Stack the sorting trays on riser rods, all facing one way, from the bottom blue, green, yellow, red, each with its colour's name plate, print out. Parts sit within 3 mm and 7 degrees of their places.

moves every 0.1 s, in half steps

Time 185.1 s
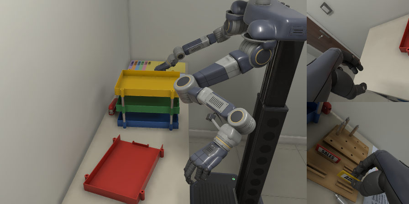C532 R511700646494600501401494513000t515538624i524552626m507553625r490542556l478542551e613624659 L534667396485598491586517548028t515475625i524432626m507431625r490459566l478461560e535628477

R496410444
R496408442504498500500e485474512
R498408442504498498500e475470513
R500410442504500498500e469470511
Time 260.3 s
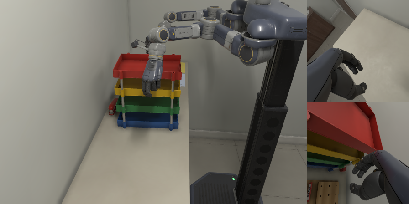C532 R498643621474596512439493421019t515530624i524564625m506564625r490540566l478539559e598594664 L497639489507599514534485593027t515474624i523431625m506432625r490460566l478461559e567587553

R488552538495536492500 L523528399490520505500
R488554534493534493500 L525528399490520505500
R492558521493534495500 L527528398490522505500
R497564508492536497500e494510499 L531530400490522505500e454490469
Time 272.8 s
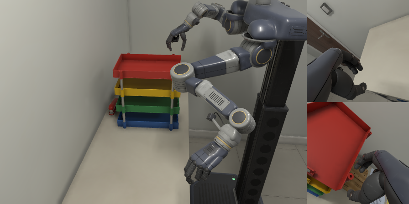C532 R533627597499600498400499503049t515515625i524579625m506579625r490540565l479539557e603591665 L534667396485598492586517547027t515474624i523431625m506432625r490460566l478461559e530613474

R492492595r500500501e587528505
R492492593l500500502
R494492577
R498494555
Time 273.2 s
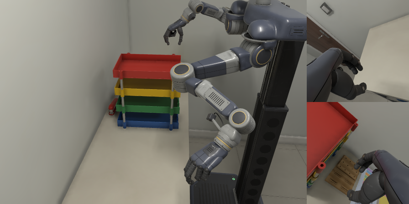C532 R531625619499600498400499503050t515514625i524579625m506579625r490540566l479539559e618597665 L534667396485598492586517547027t515474624i523431625m506432625r490460566l478461559e530614474

R499496530
R501498512
hold
hold
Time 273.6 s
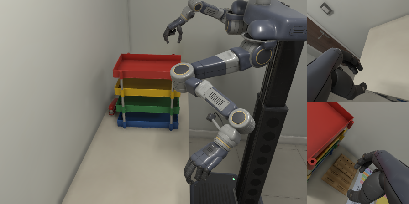C532 R531625624499600498400499503050t515514625i524579625m506579625r490540566l479539560e620598665 L534667396485598492586517547027t515474624i523431625m506432625r490460566l478461559e530614474

hold
R502500500
hold
hold
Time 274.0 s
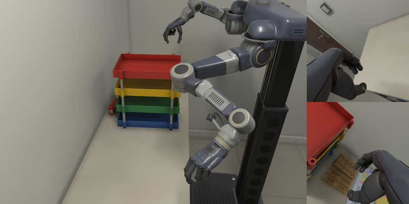C532 R531625624499600498400499503050t515514625i524579625m506579625r490540566l479539560e620598665 L534667396485598492586517547027t515474624i523431625m506432625r490460566l478461559e530614474

hold
hold
hold
hold
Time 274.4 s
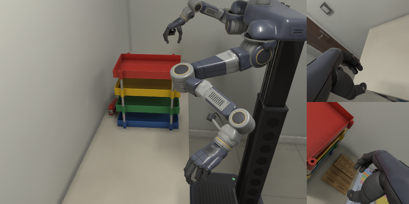C532 R530625623499600498400499503050t515514625i524579625m506579625r490540566l479539560e620598665 L534667396485598492586517547027t515474624i523431625m506432625r490460566l478461559e530614474

done
